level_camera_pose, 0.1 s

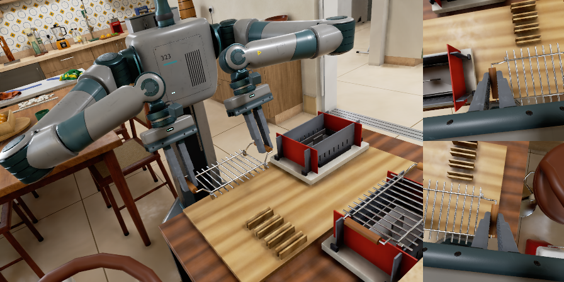R -147 433 589, 15 96 -26, -86 -1 -51, 15. L 67 434 707, 17 94 -28, -86 0 -52, 15. Camera 1332, -10 48 87, 98 20 0
R463608397515596474414499449015 L517609427517594472414500448015

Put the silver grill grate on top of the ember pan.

R471598401515596475414500449000 L525598431517595472414500449000
